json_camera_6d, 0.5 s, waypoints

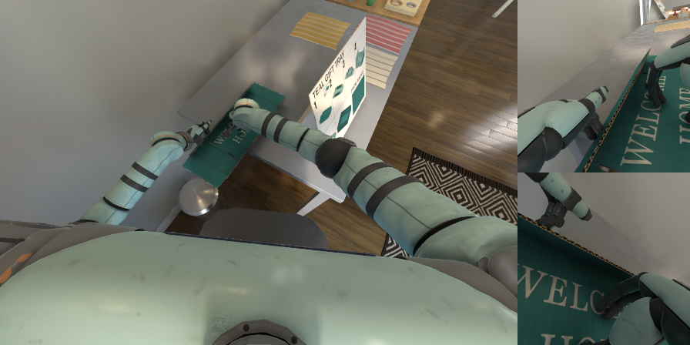R -89 -181 712, 0 39 92, -42 -84 35, 37, tips 13 14 104, 18 64 105, 3 65 105. L -192 -132 679, 52 19 83, 27 89 -37, 0, tips 54 -81 67, 19 -67 88, 4 -71 93. Base. Head 6 63. Camera 1400, -1 -39 -92
{"right": {"position": [-0.089, -0.181, 0.712], "rotation": [-0.907, 0.391, -0.160, -0.422, -0.835, 0.353], "gripper": 0.037, "thumb": [0.013, 0.014, 0.104], "index": [0.018, 0.064, 0.105], "middle": [0.003, 0.065, 0.105]}, "left": {"position": [-0.192, -0.132, 0.679], "rotation": [0.814, -0.413, -0.409, 0.265, 0.890, -0.371], "gripper": 0.000, "thumb": [0.054, -0.081, 0.067], "index": [0.019, -0.067, 0.088], "middle": [0.004, -0.071, 0.093]}, "base": [0.000, 0.000, 0.000], "head": [0.099, 1.100]}

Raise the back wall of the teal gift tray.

{"right": {"position": [-0.088, -0.178, 0.720], "rotation": [-0.908, 0.387, -0.160, -0.419, -0.837, 0.353], "gripper": 0.022, "thumb": [0.015, 0.021, 0.104], "index": [0.018, 0.064, 0.105], "middle": [0.003, 0.065, 0.106]}, "left": {"position": [-0.196, -0.135, 0.682], "rotation": [0.815, -0.414, -0.405, 0.265, 0.888, -0.375], "gripper": 0.000, "thumb": [0.054, -0.081, 0.067], "index": [0.020, -0.066, 0.089], "middle": [0.004, -0.070, 0.092]}, "base": [0.000, 0.000, 0.000], "head": [0.099, 1.099]}
